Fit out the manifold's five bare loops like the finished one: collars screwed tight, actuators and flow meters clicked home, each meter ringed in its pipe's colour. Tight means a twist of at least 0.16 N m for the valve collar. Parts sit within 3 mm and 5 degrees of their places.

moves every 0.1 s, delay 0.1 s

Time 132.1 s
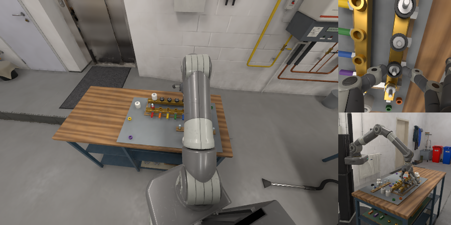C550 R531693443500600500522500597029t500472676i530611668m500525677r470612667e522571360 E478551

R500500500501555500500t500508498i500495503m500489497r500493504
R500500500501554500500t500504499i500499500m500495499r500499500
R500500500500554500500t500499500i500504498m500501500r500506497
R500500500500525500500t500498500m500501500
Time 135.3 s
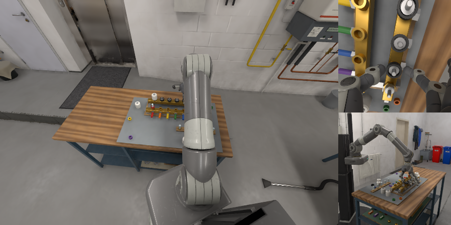C550 R531693444500600501476499597038t500468676i530619662m500530678r470619662e526571360 E478551

R500500500499446500500t500505500r500506495
R500500500499450500500t500501500m500496500
R500499501500470500500t500502499i500499500m500498499r500501500
R500499500500491500500t500505498i500495504m500493498r500494505
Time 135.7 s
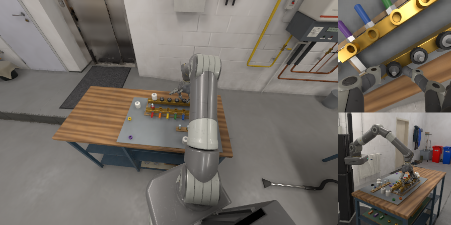C550 R531693444500600500420500560033t500470676i530624657m500526678r470625656e532571360 E478551

R499500500500499500500t500509497i500493506m500488496r500492507
Rt500506498i500492506m500493498r500490508
R500500500500504500500t500503499i500492506m500498499r500494504
R500500500500522500500i500492506
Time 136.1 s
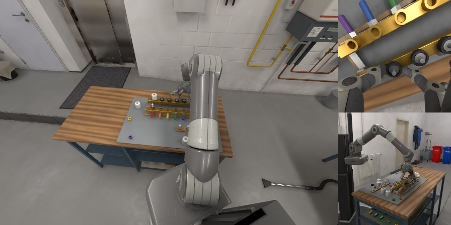C550 R531693444500600500420500561031t500471675i530615664m500525677r470611668e532571360 E478551

R500500500500541500500i500492505m500497499
R500499500500551500500t500504499i500492505m500496499
R499499500500554500500t500505499i500492505m500493499r500504497
R499500500500555500500t500506499i500492504m500492498r500504498
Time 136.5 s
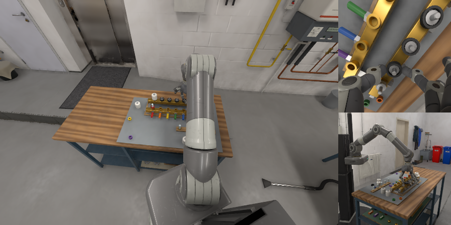C550 R531693444500600500480500598031t500471675i530605671m500525677r470606672e525571360 E478551

R500500500500555500500t500508498i500492504m500490497r500503498
R500500500500554500500t500509497i500493503m500489496
R499500500501554500500t500508498m500490497r500499500e486501500
R499500500501555500500t500503499i500501500m500496499r500499500
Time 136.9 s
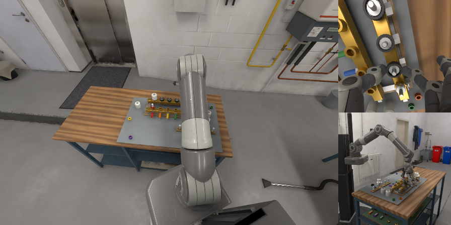C550 R531693444500600500561500580030t500471675i530597675m500525677r470608670e518572360 E478551

R500499500500554500500t500499500i500503498m500501500
R499500500500525500500t500498500m500502500r500500501
R499500500500479500500t500497500i500502499m500503500r500499501
R501500500500451500500t500497500m500502500r500500501
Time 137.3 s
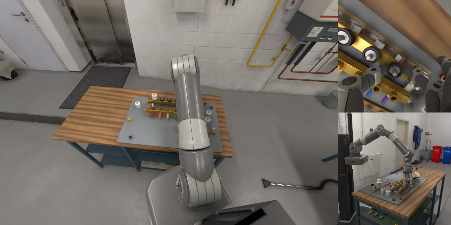C550 R531693443500600500581500558035t500469676i530600673m500528678r470607671e516572360 E478551

R501500500500444500500
R500500500500444500500t500498500i500510495m500502500r500507495
R500500500500444500500t500501500i500523485m500501500r500514489
R500499500500444500500t500501500i500516489r500514489
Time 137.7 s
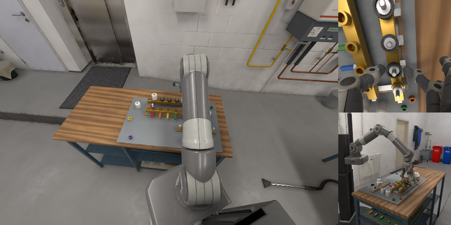C550 R531693444500600500509500600039t500467676i530612667m500530678r470611668e524571360 E478551

R500499500500444500500t500501500i500513490r500513489
R500500500500445500500t500504500m500496500
R500500499500446499500t500504500
R500500500t500499500m500496500
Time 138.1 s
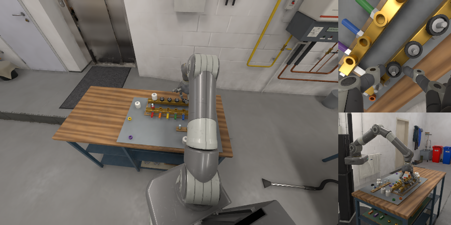C550 R531693443500600501430500572034t500470676i530624658m500527678r470619662e531571360 E478551

R500500501500513500500t500501500m500499500
R500500501500543500500t500504499i500498501m500495499r500503498
R500500500500553500500t500510497i500494505m500488496r500499501
R499500499500555501500t500510497i500492507m500487496r500494505
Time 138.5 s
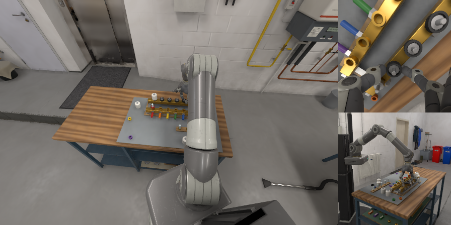C550 R531693444501600500470500595031t500471676i530618662m500525677r470621661e527571360 E478551

R499500500500555501500t500510497i500493505m500487496r500491507
R499499500500555500500i500494504r500491506
R499499500500555500500i500495504r500494504
R499499500500555500500t500506499m500492498r500499501
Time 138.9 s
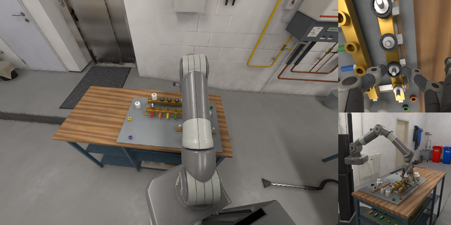C550 R531693444500600500552500585030t500471675i530610668m500524677r470610669e519572360 E478551

R499499500500555500500t500501500i500501499m500498500r500503498
R499499500501544500500t500499500i500503498m500501500r500503498
R499500500501502500500t500498500m500502500
R500500500500462500500t500496499m500502499r500503498
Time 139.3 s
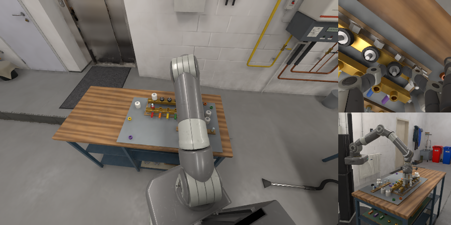C550 R531693444500600501586500550034t500470676i530613667m500527678r470611668e515572360 E478551

R501500500499446500500t500497499
R500500500500443500500t500499500
R499500500500444500500t500499500i500506495m500503500r500506495
R500500500500444500500t500498501i500512490m500502501r500511490
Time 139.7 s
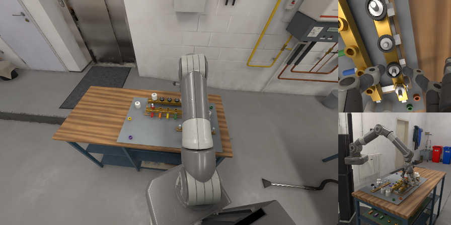C550 R531693444500600500519500598038t500467675i530614666m500529677r470614666e523571360 E478551

R500500500500444500500t500501500i500510491m500497500r500510492
R500500500500445500500t500503501i500507494m500497501r500509492
R500499500500446499500t500504500m500496500
R500500500500454499500t500504500
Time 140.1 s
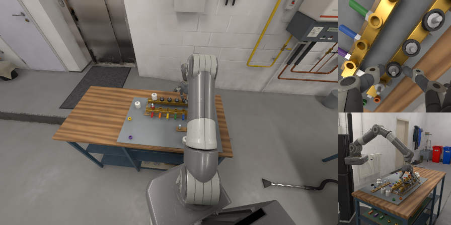C550 R531693444500600500438500579034t500469676i530625657m500527678r470621661e530571360 E478551

R500500500500491500500t500501500m500499500
R500500500500531500500t500503499i500498501m500495499r500503498
R499500500500550500500t500507498i500495505m500489497r500499501
R499500500500554500500t500509497i500493506m500486495r500494505
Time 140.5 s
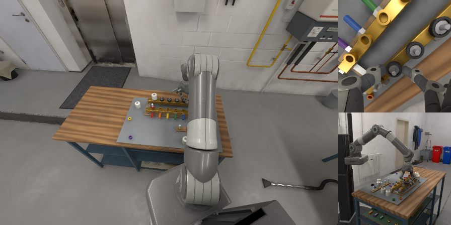C550 R531693444501600500460500592031t500470675i530622659m500524678r470622660e528571360 E478551

R500500500500555501500i500492506r500492506
R500500500500555501500t500510498i500492506m500487496r500491507
R500499499500555500500i500492506r500493505
R500499499500555500500t500508498i500493505m500488497r500493505
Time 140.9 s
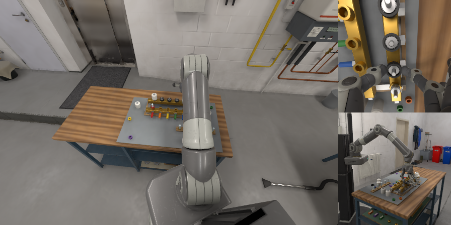C550 R531693444500600500543500590029t500471676i530613666m500524677r470612667e520572360 E478551

R499500500500554500500t500503499i500499501m500494498r500499501
R500500500500554500500t500499500i500504497m500499500r500504497
R499500500500525500500t500498500i500505496m500501500
R499500500500479500500t500497500m500502500
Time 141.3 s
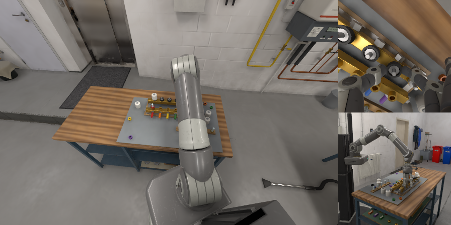C550 R531693444500600500590500545032t500470676i530613666m500526678r470612667e514573361 E478551

R500500500500451500500t500496499m500502499
R501499500500444500500t500498500
R500500500500443500500
R500500500500444500500i500510492m500502501r500508493
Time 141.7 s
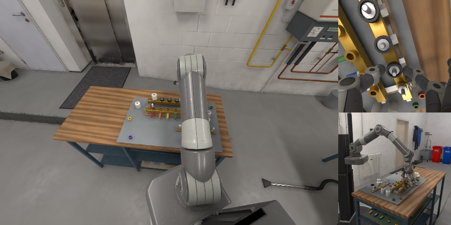C550 R531693444500600500530500595037t500467675i530615665m500528677r470614666e522572360 E478551

R500500500500444500500t500501500i500509493m500499500r500510491
R500499500500444500500t500504499i500502498m500493499r500504496
R500500500500445500500t500504500i500503498m500496500r500505496
R500500500500446500500t500504501
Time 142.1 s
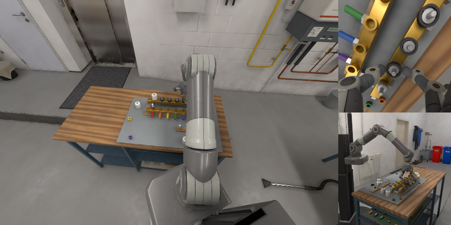C550 R531693444500600500446500584032t500469675i530622659m500525677r470622659e529571360 E478551

R500500500500471500500t500501500i500502498m500499500
R500500500500513500500t500504499i500495504m500492498r500495504
R500500500500543500500t500508497i500493506m500486495r500493506
R500500500500553500500i500492506r500492506
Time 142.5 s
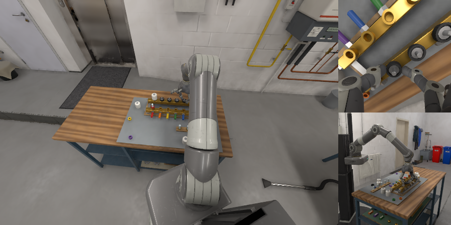C550 R531693444500600500451500587030t500470676i530620661m500524677r470620661e529571360 E478551

R500500500500555500500t500509498i500492506m500486496r500492506
R500499499500555500500t500509498i500492506r500492506
R500499499500555500500i500492505r500492505
R499500499500555500500i500492505r500492505
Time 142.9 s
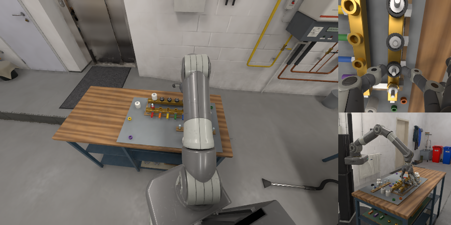C550 R531693444500600500533500595029t500471676i530610668m500524678r470611668e521572360 E478551

R499500500500555500500t500505498i500497502m500491497r500497502
R499500500500555500500t500501500i500503498m500498500r500503498
R499500500501544500500t500499500i500505497m500501500r500505497
R499500500501502500500t500497500m500502500
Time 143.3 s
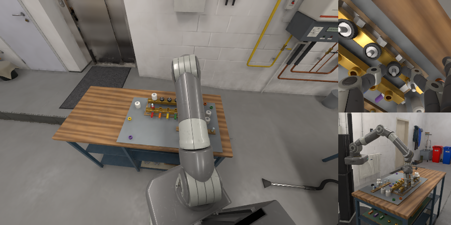C550 R531693444500600500590500543031t500471676i530610668m500525678r470610668e513573361 E478551

R500500499500462500500t500496500m500503500
R500500500499446500500m500503500
R500500500500443500500m500502499
R500500500500443500500i500506496m500503500r500505496
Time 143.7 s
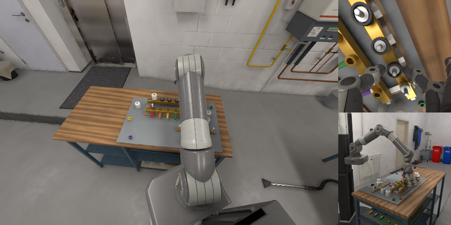C550 R531693444500600500540500592038t500467676i530611667m500529678r470612667e520571360 E478551

R500499500500444500500t500501500i500509493m500501500r500509493
R500499500500445500500i500509492r500510493
R500500500500445499500t500505500i500508493m500495500r500509493
R500500500500445499500r500505496
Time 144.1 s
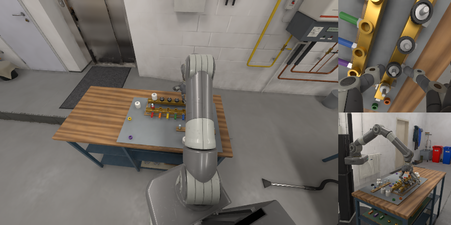C550 R531693444500600500456500590037t500468676i530621659m500529678r470623658e528571360 E478551

R500500500500450500500t500505500
R500500500500470500500t500502499i500501500m500498499r500499500
Rt500505498i500495504m500493497r500496503
Rt500508497i500493506m500488496r500493506
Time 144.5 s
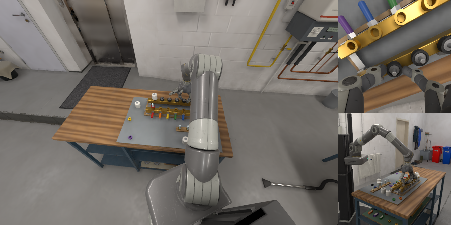C550 R531693443500600501419500559031t500471676i530623658m500525677r470623658e532571360 E478551

Rt500507498i500492506m500491497r500492506
R500499500500504500500t500502499i500492506m500498499r500492506
R500499500500521500500i500492506m500498500r500492506
R500499500500540500500i500492505r500492505
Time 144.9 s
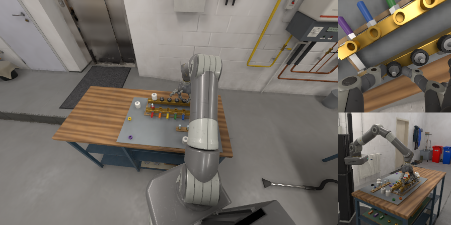C550 R531693443500600500429500570031t500470675i530613666m500525677r470613666e531571360 E478551

R500499500500551501500t500505499i500492505m500495499r500492505
R500500500500554501500t500506499i500492505m500493498r500492505
R500500500500555500500t500507499i500492505m500491498r500492505
R500500500500555500500t500508498i500492504m500489497r500492505
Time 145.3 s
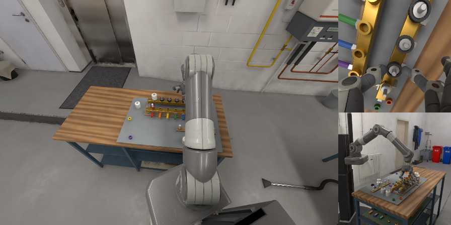C550 R531693444500600500502500600030t500471675i530603672m500525677r470603672e524571360 E478551

R500500500500555500500t500509497i500493503m500488496r500494503e486501501
R500500500500555500500t500508498i500495502m500489497
R500500500500555500500t500503499i500501500m500495499r500501500
R499499500500554500500t500499500i500504498m500501500r500504498
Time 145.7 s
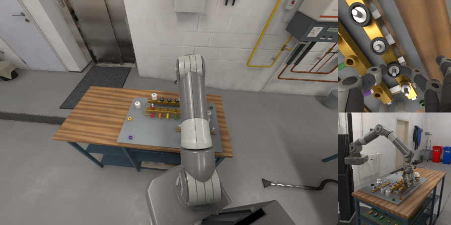C550 R531694444500600500576500565030t500471675i530597675m500525678r470598675e517573361 E478551

R499499500500524500500t500498500m500502500
R499500500500479500500t500497500i500502499m500502500r500501499
R501500500500452500500t500496500m500502499
R501500500500444500500t500497500
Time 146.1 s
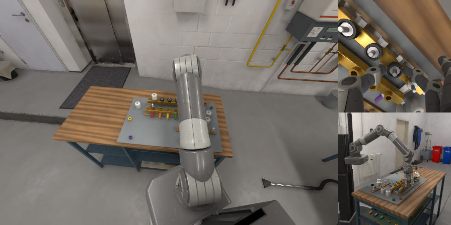C550 R531693444500600500568500573036t500468676i530601673m500528678r470601674e518572361 E478551

R500500500500443500500i500501499m500502500r500502499
R500500500500443500500t500500501i500518488m500501501r500518488
R500500500500444500500t500502500i500523485m500498500r500523484
R500500499500444500500t500505499i500514491m500492499r500514490
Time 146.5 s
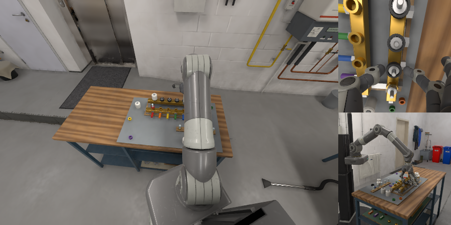C550 R531694444500600500487500599038t500467676i530616664m500529678r470616664e526571360 E478551

R500500499500445500500t500505500i500509493m500496500r500509493
R500500500500446500500t500505500m500498501
Rt500502499i500501499m500497499r500501499
R500500501500513500500t500505498i500496503m500491497r500496503
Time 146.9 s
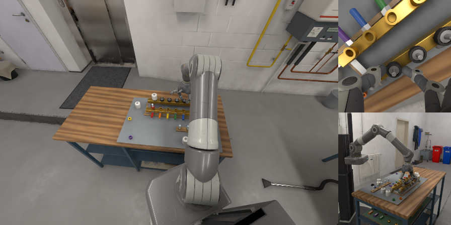C550 R531694444500600500426500567032t500471676i530624658m500526678r470624658e532571360 E478551

R500500501500543500500t500508497i500492507m500486495r500493506
R500499500500553500500i500492506m500488496r500492506
R500499500500555500500t500509497i500492506m500487496r500492506
R500499500500555500500t500509498i500492506r500492506
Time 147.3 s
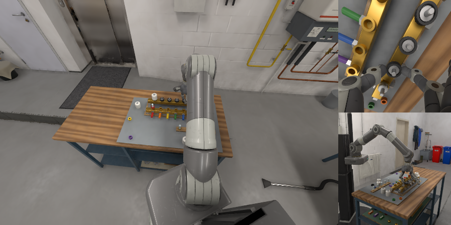C550 R531694444500600500491500600029t500471675i530614665m500524677r470615665e526571360 E478551

R499499500500555500500i500492505r500492505
R499499499500555500500i500492505r500492505
R499499499500555500500t500506499i500497502m500492498r500497502
R499499499500555500500t500501499i500504498m500498499r500503498
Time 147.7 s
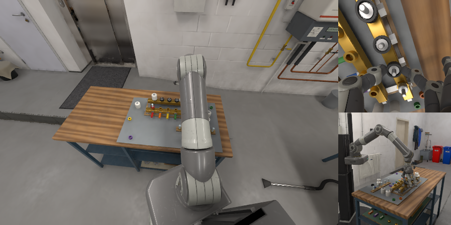C550 R531694443500600500569500573029t500471676i530606671m500524677r470607670e517572361 E478551

R499499500500544500500t500498500i500506497m500501500r500505497
R499500500500502500500t500497500m500501500
R500500500500462500500t500496500m500502499
R501500500500446500500t500497500r500501499
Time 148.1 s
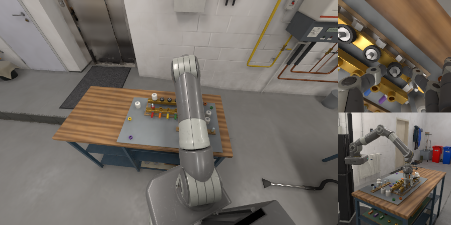C550 R531694444500600500575500566035t500469676i530611669m500527678r470611667e517573361 E478551

R500500500500443500500
R500500500500443500500i500505496m500503500r500505496
R500500500500444500500i500515488m500501501r500513490
R500500499500445500500t500503500i500513490m500496500r500510493
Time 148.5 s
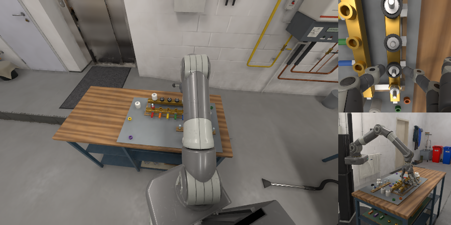C550 R531694444500600500498500600039t500467676i530614666m500529677r470617663e525571360 E478551

R500500499500445500500i500511491m500498501r500508494
R500500500500445500500t500504500m500496500
R500500500500453500500t500504500
R500500500500491500500t500502499m500496499r500500499
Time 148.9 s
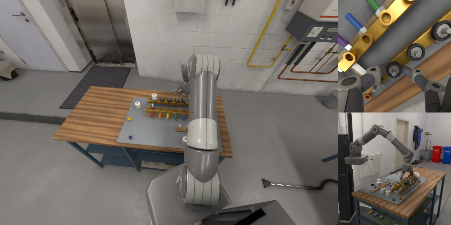C550 R531694443500600500426500567033t500470676i530624658m500526678r470624657e532571360 E478551

R500500501500531500500t500506498i500497503m500491497r500496504
R499499501500550500500t500508497i500492506m500486495r500493506
R500499500500555500500i500491508m500488496r500492506
R500499500500555500500t500510498i500492506m500488497r500492506
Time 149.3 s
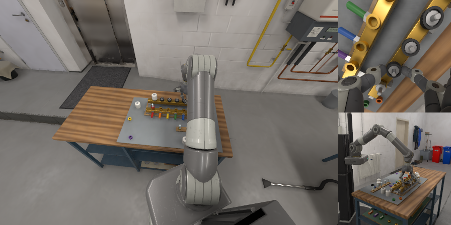C550 R531694444500600500480500598030t500471675i530617663m500524677r470618663e526571360 E478551

R500499500500555500500t500509498i500492506r500492506
R501499500500555500500i500492505m500487496r500492505
R500500499500555500500i500493504m500489497r500493504
R500500499500555500500t500504499i500499500m500495499r500500499
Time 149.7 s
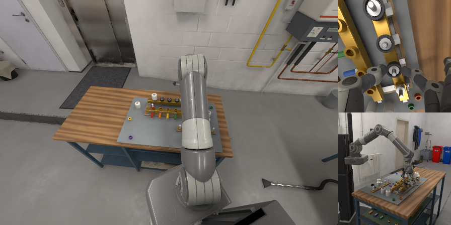C550 R531693444500600500560500580030t500472675i530607670m500525678r470608669e518572361 E478551

R501501498500555500500t500499500i500506496m500499500r500506496
R501500498500526500500t500497500m500501499
R500500500500479500500t500496500i500504498m500502499
R500501500500451500500t500496500m500502499
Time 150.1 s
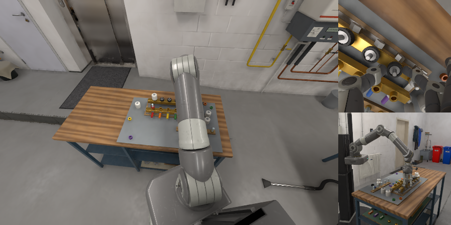C550 R531694444500600500582500558035t500469675i530613666m500527678r470613666e515573361 E478551

R501500500500444500500t500498500
R500499500500444500500t500499500i500504497m500503500r500504497
R499500500500444500500i500511490m500501501r500511491
R500500500500444500500t500502500i500510492m500498500r500510493
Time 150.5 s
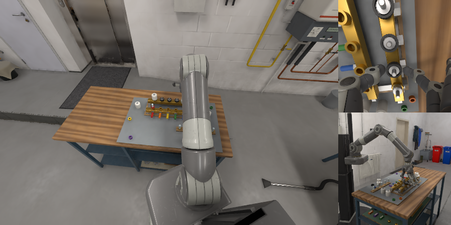C550 R531694444500600500509500600039t500467676i530617663m500530677r470618662e524571360 E478551

R500500500500444500500t500505499i500502498m500492498r500502499
R500499500500445500500t500504500i500503497m500496500r500502498
R500500500500446499500t500500501i500502498m500498501
R500500500t500502500i500502499m500498500r500501499
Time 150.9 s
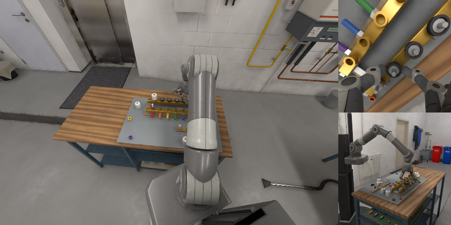C550 R531694444500600500430500572033t500469676i530623658m500526678r470623658e531571360 E478551

R500500500500511500500t500506498i500495504m500492497r500495504
R500500500500528501500t500509497i500493506m500488496r500492506
R500500500500517500500i500492506r500492506
Rt500509498i500492506m500488497r500492506
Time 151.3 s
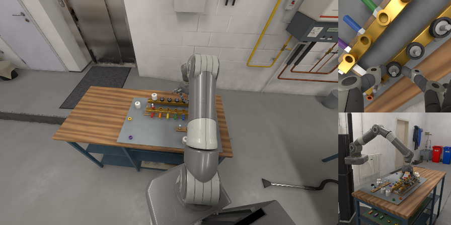C550 R531694444500600500445500583030t500471675i530618663m500524677r470616663e529571360 E478551

Ri500492506r500492505
Ri500492505r500492505
R500500500500503500500t500516495i500492505m500478492r500493505
R500500500500506500500t500524491i500492505m500466484r500495503
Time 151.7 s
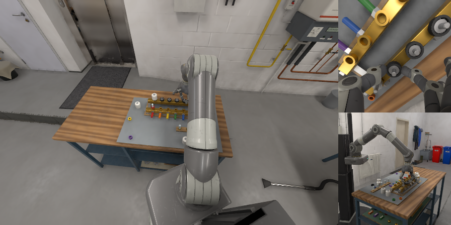C550 R531694444500600500446500584029t500471675i530607670m500524677r470607669e529571360 E478551

R500500500500512500500t500525490i500492505m500464483r500493504
R500500500500518500500t500526489i500492504m500463482r500492504
R499499500500522500500t500526490
R499499500500522500500i500496502r500494503
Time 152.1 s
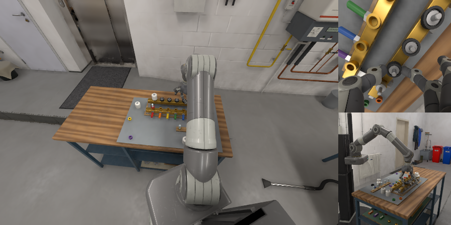C550 R531694444500600500467500595028t500472675i530598675m500524677r470599674e527571360 E478551

R499499500500517500500i500497501
R502499501500509500500
hold
hold
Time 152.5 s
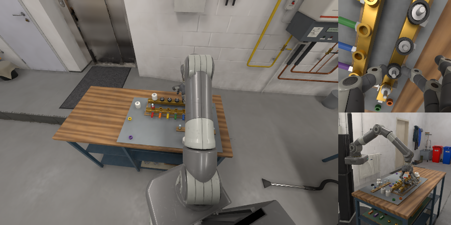C550 R530694443500600500482500598027t500473675i530595676m500523677r470595676e526571360 E478551

R501500501t500523491m500467485r500499501
R500500501t500517494m500475490
Rt500506499m500491498r500499500
R500500501t500499500m500501500r500500499
Rt500498500m500502500r500501499
Rt500498500m500503500
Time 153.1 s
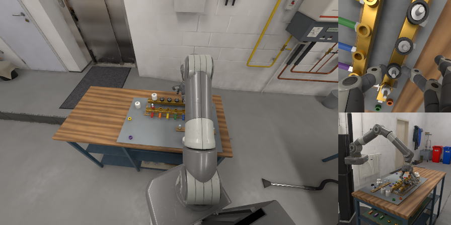C550 R530694444500600500482500598031t500470676i530595676m500524677r470594676e525571360 E478551

Rt500497500m500504500
Rt500495500i500514493m500506500r500515493
Rt500495500i500517491r500520489
R500498499i500516490m500505501
